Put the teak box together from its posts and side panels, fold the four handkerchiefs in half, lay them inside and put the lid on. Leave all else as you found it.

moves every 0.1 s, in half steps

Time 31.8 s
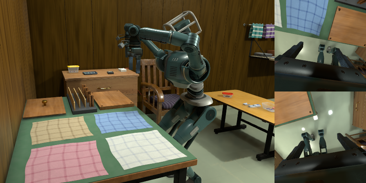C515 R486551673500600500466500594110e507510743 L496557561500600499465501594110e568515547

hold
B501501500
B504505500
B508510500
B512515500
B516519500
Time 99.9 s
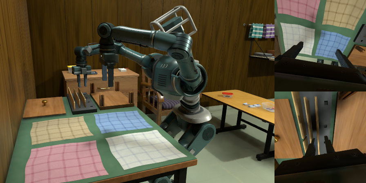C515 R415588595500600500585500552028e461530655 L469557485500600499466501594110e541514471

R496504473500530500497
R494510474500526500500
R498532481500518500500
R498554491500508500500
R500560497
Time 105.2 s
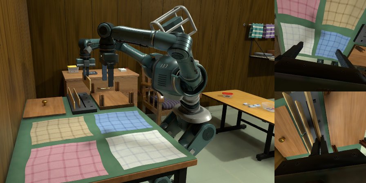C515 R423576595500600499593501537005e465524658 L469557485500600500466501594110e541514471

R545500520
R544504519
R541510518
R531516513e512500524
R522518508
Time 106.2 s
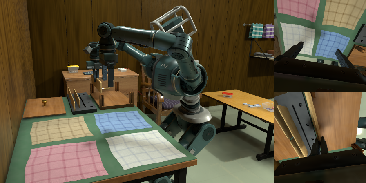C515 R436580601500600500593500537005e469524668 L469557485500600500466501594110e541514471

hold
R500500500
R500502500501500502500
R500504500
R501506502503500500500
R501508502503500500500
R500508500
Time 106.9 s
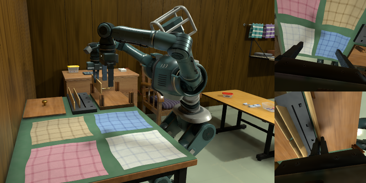C515 R436582601499600501593500537005e469524668 L469557485500600499466501594110e541514471

R500510500
R500510500
R500510500
R500512500
R500512500
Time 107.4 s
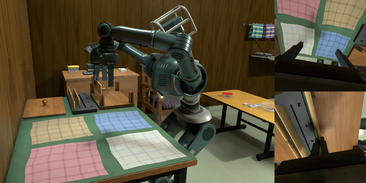C515 R436585601499600501593500537005e468525668 L469557485500600499466501594110e541514471

R500510500
R500510500
R500510500
R500510500
R500510500
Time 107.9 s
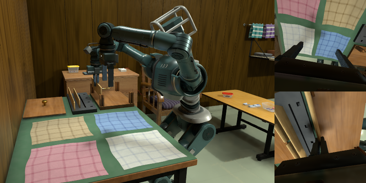C515 R436587601499600501593500537005e468527668 L469557485500600499466501594110e541514471

R500510500
R500512500
R500512500
R500510500
R500510500
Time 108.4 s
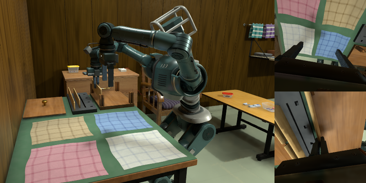C515 R436591601499600501593500537005e467528668 L469557485500600499466501594110e541514471

R500510500
R500510500
R501510502
R501510502
R500512500
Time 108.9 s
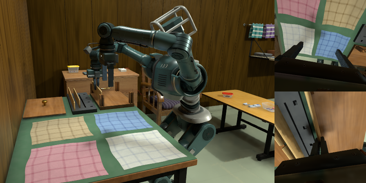C515 R436593601499600501593500537005e467529668 L469557485500600499466501594110e541514471

R500512500
R500510500
R500510500e500496497
R500510500
R500510500
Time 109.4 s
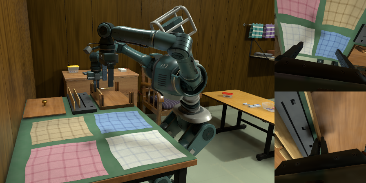C515 R436597601499600501593500537005e466529668 L469557485500600499466501594110e541514471

R500512500
R500510500
R500510500
R500510500
R500510500
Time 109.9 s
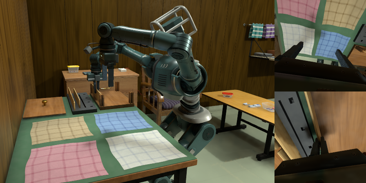C515 R436599601499600500593501537005e466530668 L469557485500600499466501594110e541514471

hold
R500500500500500500500
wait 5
R500502500503500500500
R500506500
R501508502
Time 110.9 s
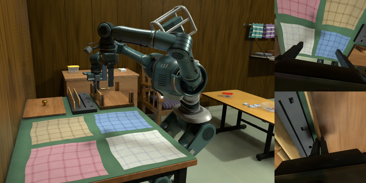C515 R436599601499600501593501537005e466530668 L469557485500600499466501594110e541514471

R501510502
hold
hold
R501506502502500499519
R501502502
R498498501
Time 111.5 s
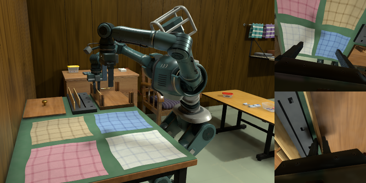C515 R436599601499600501593500537018e466531668 L469557485500600499466501594110e541515471

hold
hold
hold
hold
hold
R500496500
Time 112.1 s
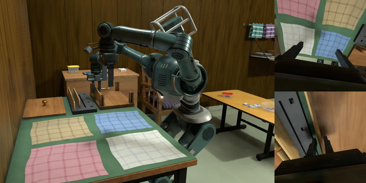C515 R436599601499600501593500537024e466530668 L469557485500600499466501594110e541514471

R500488500
R500478500
R500468500
R499454498
R496448498
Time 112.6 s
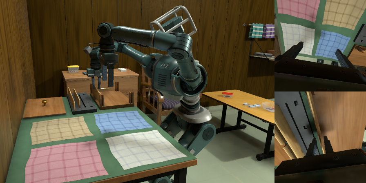C515 R436592601499600501593500537024e467528668 L469557485500600499466501594110e541514471

R482462491
R466480484
R455494480
R448498478e484496459
R446500477
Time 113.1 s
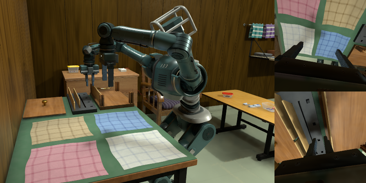C515 R425586596500600501593500537024e465526661 L469557485500600499466501594110e541514471

R446502477
R447502476
R447502476498500501500
R447502476
R450506479
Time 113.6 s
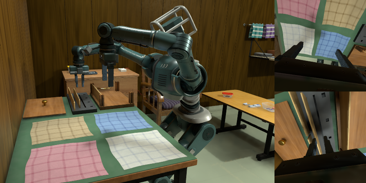C515 R411586589500600500593500537024e460529648 L469557485500600499466501594110e541514471

R462520485
R478536492
R490550498
R497556500
R500550500
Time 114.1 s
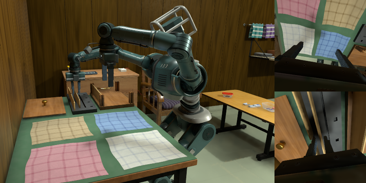C515 R407598587499600500593500537024e457535643 L469557485500600499466501594110e541514471

R501540502500500500497
R501524502e499502498
R500514500
R502506499
hold
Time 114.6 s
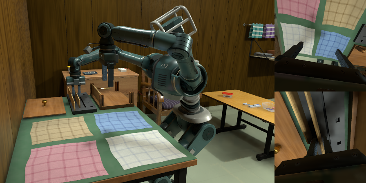C515 R407603587500600500593500537021e456537643 L469557485500600500466501594110e541514471

hold
hold
hold
hold
R500500500500500500488
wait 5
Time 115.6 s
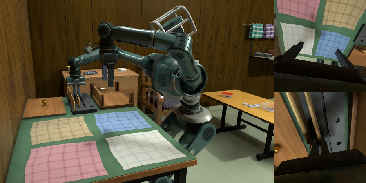C515 R407603588500600500593500537008e456537643 L469557485500600499466501594110e541514471

R500500500500500500492
hold
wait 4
R500498500
R500492500
R500488500
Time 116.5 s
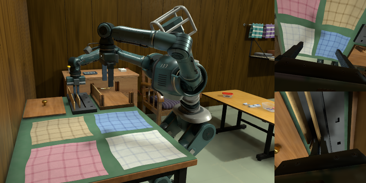C515 R407602588500600500593500537005e456537643 L469557485500600499466501594110e541514471

R500488500
R500488500
R500488500
R500486500
R500488500
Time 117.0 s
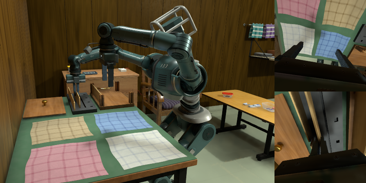C515 R407599588500600500593500537005e457536643 L469557485500600499466501594110e541514471

R500488500
R500490500
R500492500
R500496500
hold
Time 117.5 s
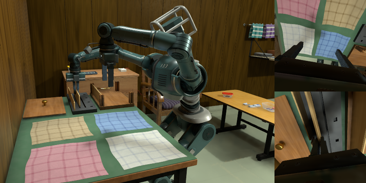C515 R407597588499600500593500537005e457535643 L469557485500600499466501594110e541514471

hold
R500494500
R500488500
R500478500
R500468500
R500456500
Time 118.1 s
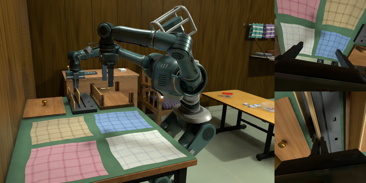C515 R407592588499600500593500537005e458533643 L469557485500600499466501594110e541514471

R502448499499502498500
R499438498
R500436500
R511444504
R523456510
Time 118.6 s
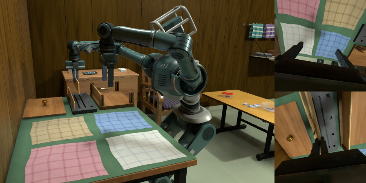C515 R407578588500600500593500536005e460528642 L469557485500600500466501594110e541514471

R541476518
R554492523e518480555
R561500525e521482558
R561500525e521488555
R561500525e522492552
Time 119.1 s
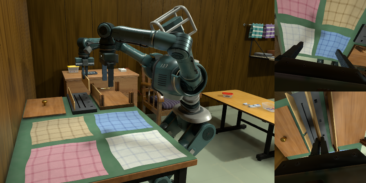C515 R422574594499600500593501536005e465523656 L469557485500600500466501594110e541514471

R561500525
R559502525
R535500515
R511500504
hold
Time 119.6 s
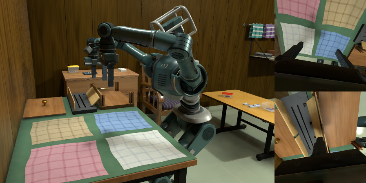C515 R433574599500600500593500536000e469522665 L469557485500600500466501594110e541514471

R500500500500500500500
R497502500
R495506497
R489514496
R484522493
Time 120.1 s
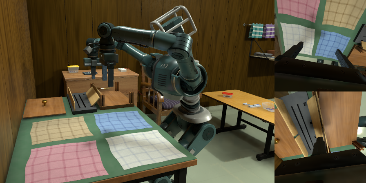C515 R433575598500600500593500536000e468523664 L469557485500600499466501594110e541514471

R477532490
R471540487
R470542486
R470542486
R471542487
